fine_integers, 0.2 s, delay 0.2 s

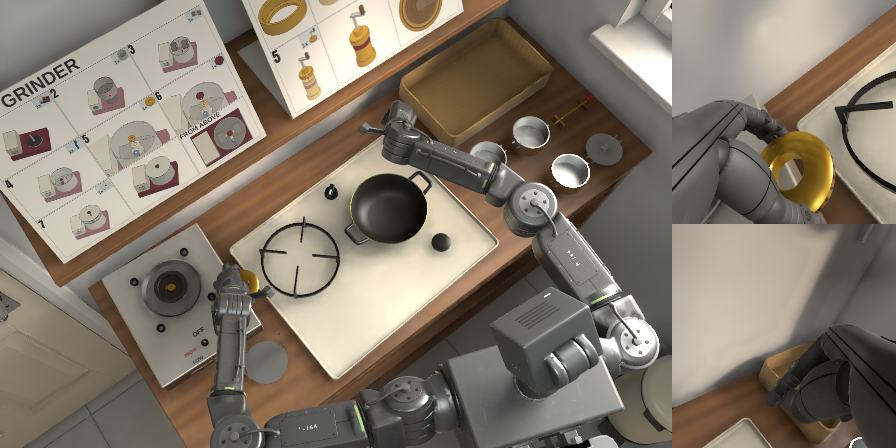R 731 39 272, 36 18 -92, 74 -65 17, 0, tips 8 45 99, 16 34 102, 5 37 56, -8 34 50, -17 34 45. L 477 464 129, 5 -20 -98, -97 -26 0, 71, tips 12 1 104, 20 -82 105, 5 -84 105, -8 -35 48, -18 -34 44. Base. Camera -36 372 1629, 37 -10 -92, -28 -96 -1
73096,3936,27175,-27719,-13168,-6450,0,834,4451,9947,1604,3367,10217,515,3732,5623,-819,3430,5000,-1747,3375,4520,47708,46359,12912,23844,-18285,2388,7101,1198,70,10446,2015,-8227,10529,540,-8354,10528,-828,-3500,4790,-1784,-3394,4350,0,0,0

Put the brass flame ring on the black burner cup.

73071,3915,27197,-27720,-13166,-6451,4,1538,4928,9768,1586,3525,10250,500,3710,5656,-832,3421,4991,-1756,3385,4566,51291,57582,14736,25998,-15511,2482,5635,1354,-2644,10317,1905,-6767,10715,535,-6996,10515,-836,-3515,4763,-1695,-3419,4410,0,-2,-2
